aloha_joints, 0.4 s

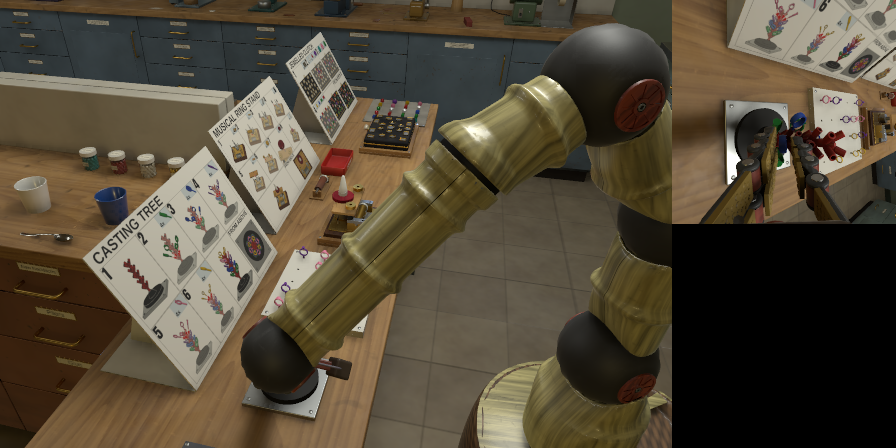R joints -28 -4 35 105 -50 62 55, 502 39 961, 25 -63 -73, -1 -76 65, 16. Torso joints 110. Base. Camera 281 589 1594, 19 -81 -55, -97 -23 0
[-0.488, -0.076, 0.619, 1.828, -0.875, 1.076, 0.957, 0.12, 0.110, 0.000, 0.000, 0.000]

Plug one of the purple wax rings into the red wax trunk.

[-0.437, -0.052, 0.553, 1.751, -0.821, 1.094, 0.824, 0.12, 0.110, 0.000, 0.000, 0.000]
